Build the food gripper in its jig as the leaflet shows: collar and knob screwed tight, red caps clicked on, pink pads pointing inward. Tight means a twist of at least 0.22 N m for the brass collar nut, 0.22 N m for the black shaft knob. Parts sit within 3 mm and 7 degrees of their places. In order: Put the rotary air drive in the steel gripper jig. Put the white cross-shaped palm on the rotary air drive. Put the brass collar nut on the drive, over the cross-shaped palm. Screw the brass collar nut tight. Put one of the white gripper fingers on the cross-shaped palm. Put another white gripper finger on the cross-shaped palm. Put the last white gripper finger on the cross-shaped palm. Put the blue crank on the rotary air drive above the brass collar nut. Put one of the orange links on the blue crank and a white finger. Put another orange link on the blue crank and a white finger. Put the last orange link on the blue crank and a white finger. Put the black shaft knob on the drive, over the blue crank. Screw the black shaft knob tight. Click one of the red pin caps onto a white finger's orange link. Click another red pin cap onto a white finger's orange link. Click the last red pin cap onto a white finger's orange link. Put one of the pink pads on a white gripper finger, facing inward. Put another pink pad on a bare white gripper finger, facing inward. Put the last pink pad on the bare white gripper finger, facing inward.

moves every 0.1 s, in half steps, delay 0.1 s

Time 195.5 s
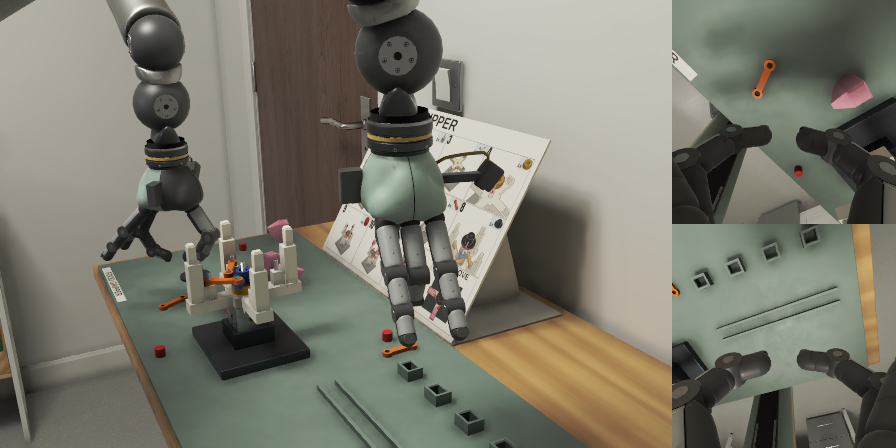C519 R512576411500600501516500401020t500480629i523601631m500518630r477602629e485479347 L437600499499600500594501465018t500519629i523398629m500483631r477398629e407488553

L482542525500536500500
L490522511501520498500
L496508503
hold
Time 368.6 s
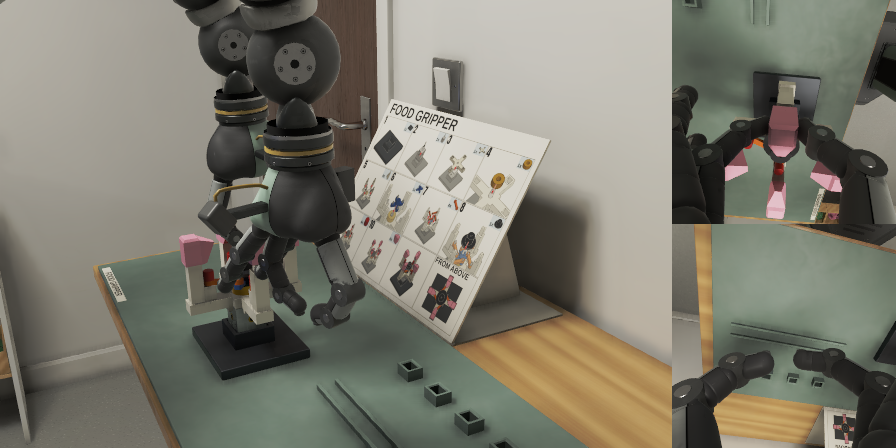C519 R490576400500600500435500576014t500483629i523602629m500515631r477602629e477481332 L472576453503600501410503457016t500517644i523423645m500483646r477422645e431465504

hold
hold
L496500500
hold
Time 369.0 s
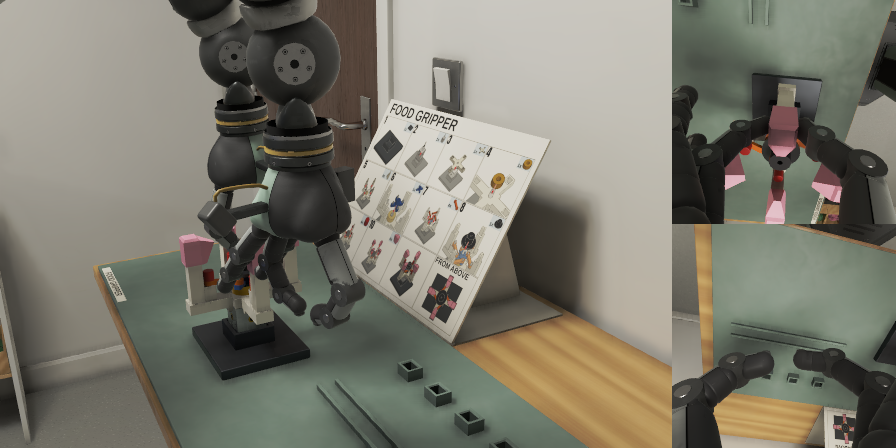C519 R490576400500600500435500576014t500483629i523602629m500515631r477602629e477481332 L472578453503600502410504457016t500517644i523423645m500483646r477422645e431466504

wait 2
Lt500490497m500517494
Lt500501500m500501500
Lm500499500
L496500503
Lt500501500
Lm500500499
Lt500504500m500497500
Lt500505500m500496500
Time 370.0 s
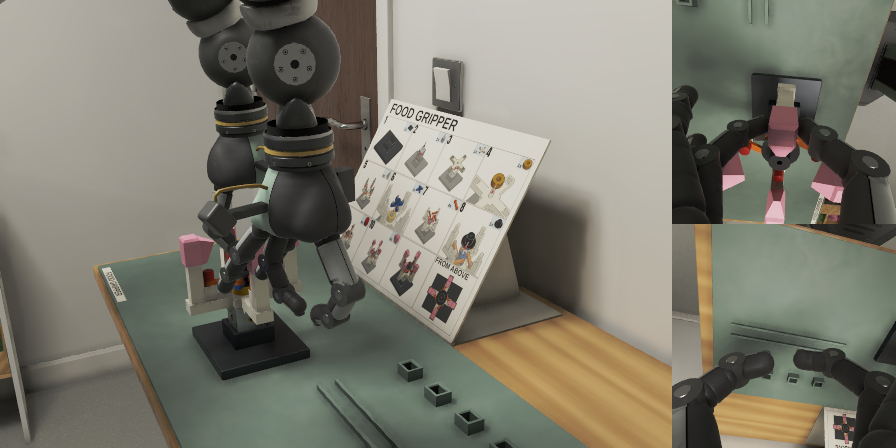C519 R490576400500600500435500576014t500483629i523602629m500515631r477602629e477481332 L472578453503600502410503457021t500520644i523423645m500481646r477422645e431466504

Lt500504500
Li500490495r500490495
Li500484491r500486492
Lt500501500i500480488r500482489
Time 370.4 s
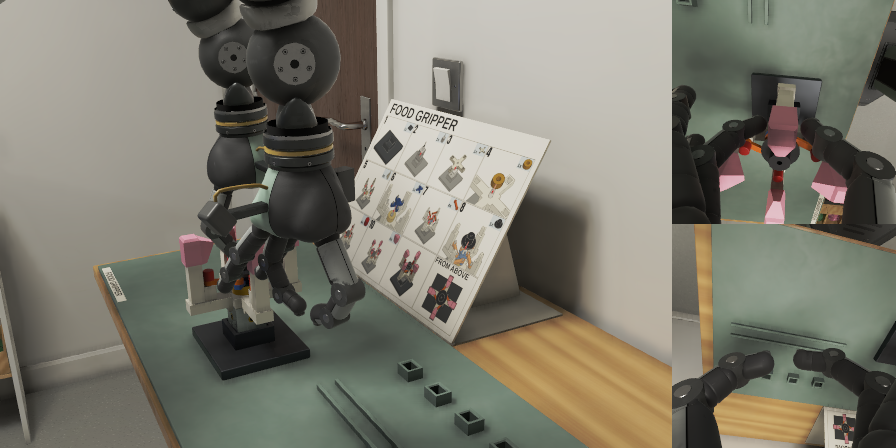C519 R490576400500600500435500576014t500483629i523602629m500515631r477602629e477481332 L472578453503600502410503457029t500524644i523418644m500477646r477418643e431466504

Li500487491r500484489
Li500490492r500489491
Li500494495r500493494
L497486501499500502500i500495496
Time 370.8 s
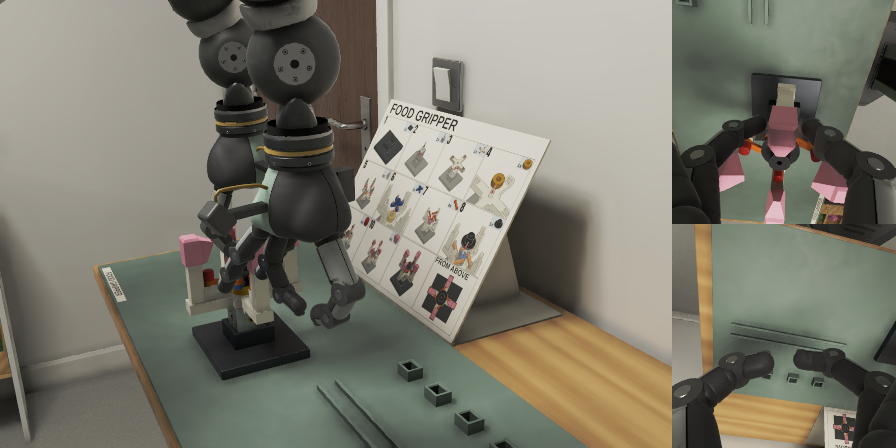C519 R490576400500600500435500576014t500483629i523602629m500515631r477602629e477481332 L472578453503600502410503457030t500525645i523402633m500477646r477401632e431466504

L497466501498500504500
L496456505496498503500i500499499
L491454514496492503500
L484466525496484503500
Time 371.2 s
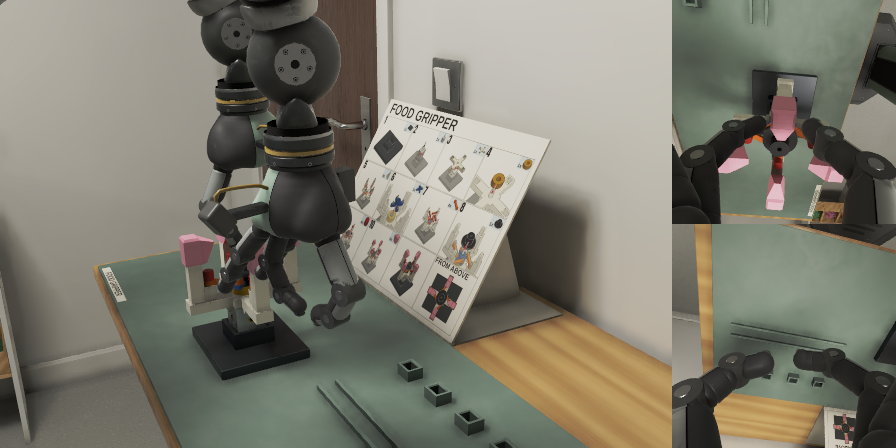C519 R490576400500600500435500576014t500483629i523602629m500515631r477602629e477481332 L472571453501600500410501456030t500525645i523398630m500477646r477398629e429464506

L478482538499476502500
L466494557499464502500
L454500580500448500500
L442502594500436500500
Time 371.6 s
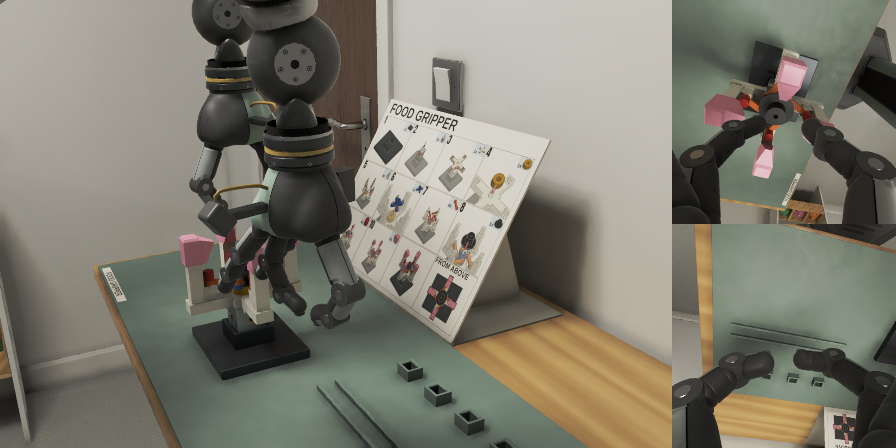C519 R490576400500600500435500576014t500483629i523602629m500515631r477602629e477481332 L466568464500600499423499436030t500525645i523397629m500477646r477398629e424462515

L436504603500432500500e441508592
L436506607499430502500e432510588
L437508605501430503500
L438512603502430501500
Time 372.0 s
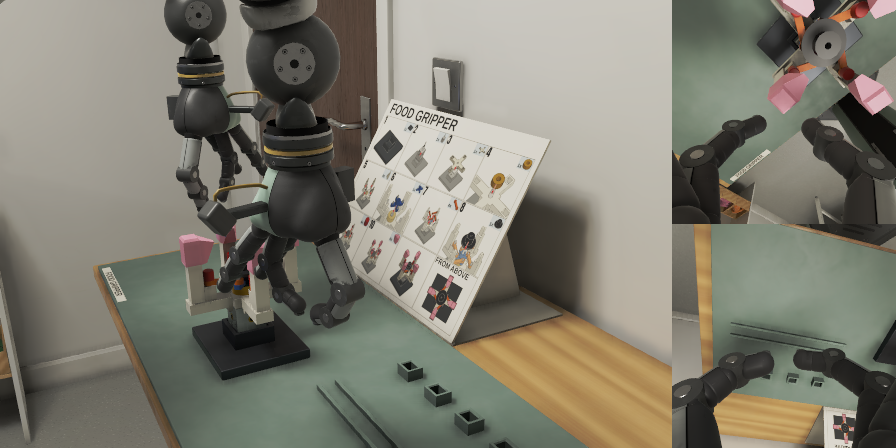C519 R489576400500600500435500576014t500483629i523602629m500515631r477602629e477481331 L453569486500600498465498406030t500525645i523397629m500477646r477398629e411463536

L437516605502428501500
L437518605501430503500
L438516603501432503500e407528562
L436516603502430501500e402530553
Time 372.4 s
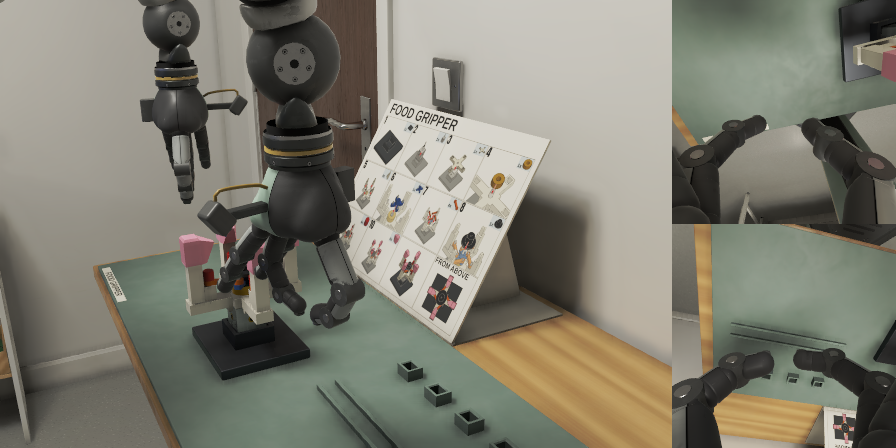C519 R490576400500600500435500576014t500483629i523602629m500515631r477602629e477481331 L440573509500600498519498402030t500525645i523397629m500477646r477398629e392470553

L441514594502436501500e406536544
L452512579502446501500e423534532
L466508557502462501500
L481504531502478501500
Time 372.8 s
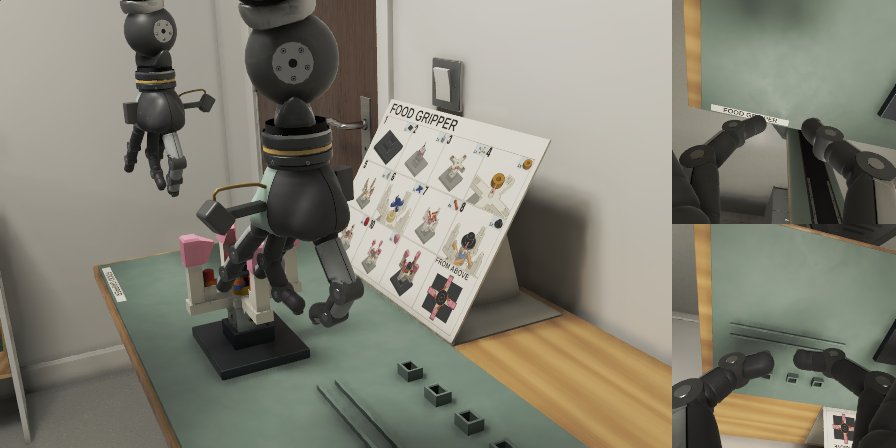C519 R489575400500600500435500576014t500483629i523602629m500515631r477602629e477481331 L429576529500600498560498420030t500525645i523397629m500477646r477398629e371477564

hold
L498498499
hold
hold
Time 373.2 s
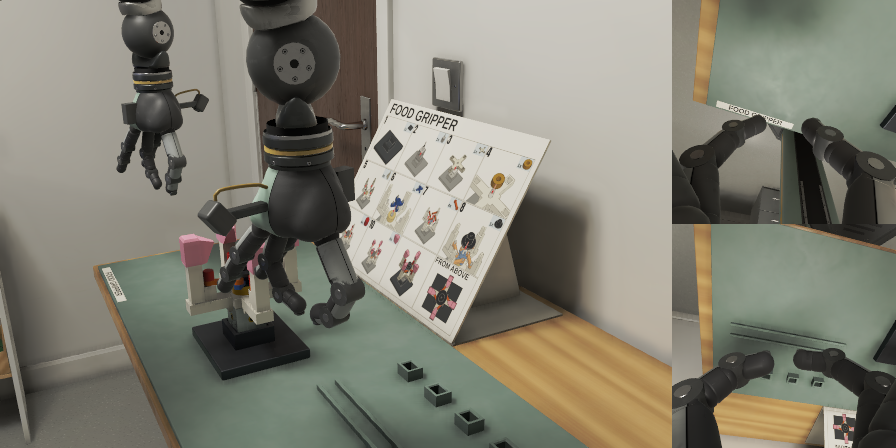C519 R490576400500600500435500576014t500483629i523602629m500515631r477602629e477481332 L428577531500600499565499424030t500525645i523397629m500477646r477398629e366480565

hold
hold
L501500498
hold
L499498497
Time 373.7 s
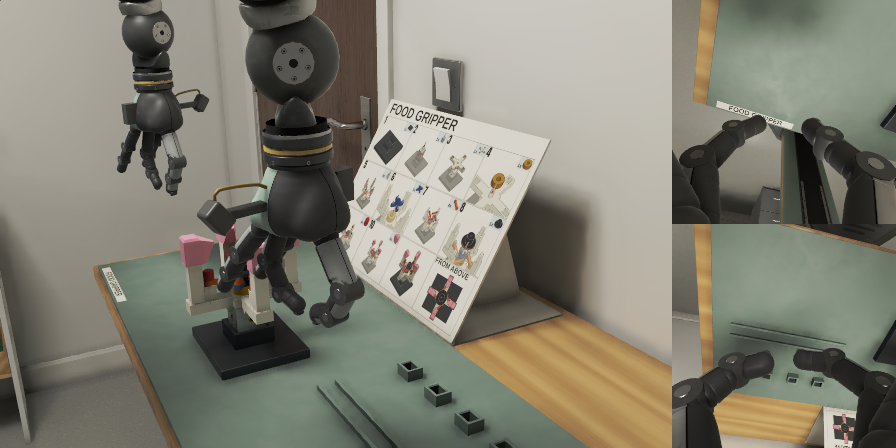C519 R489575400500600500435500576014t500483629i523602629m500515631r477602629e477481331 L428577531500600499565499424030t500525645i523397629m500477646r477398629e367479565

hold
hold
hold
hold
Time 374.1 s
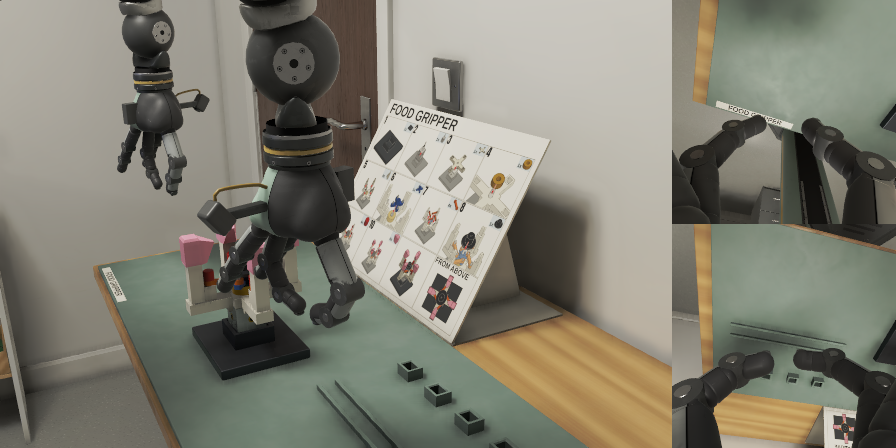C519 R489575400500600500435500576014t500483629i523602629m500515631r477602629e477481331 L428576531500600499565499424030t500525645i523397629m500477646r477398629e367479565

hold
hold
hold
hold
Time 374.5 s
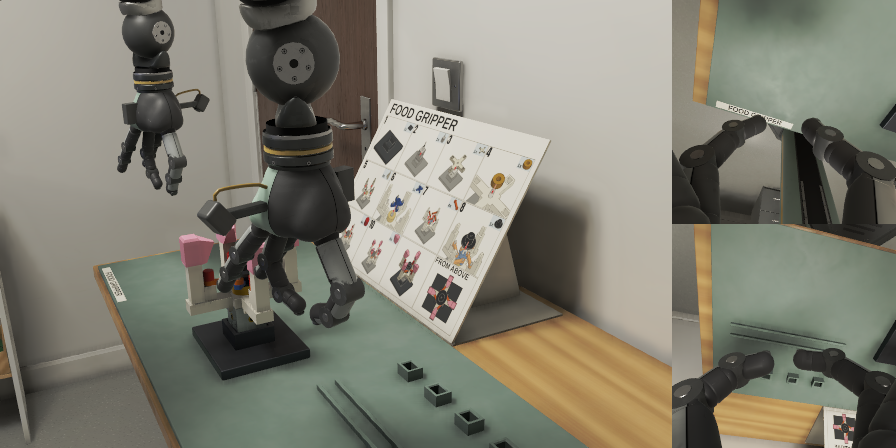C519 R489575400500600500435500576014t500483629i523602629m500515631r477602629e477481331 L428576531500600499565499424030t500525645i523397629m500477646r477398629e367479565

done
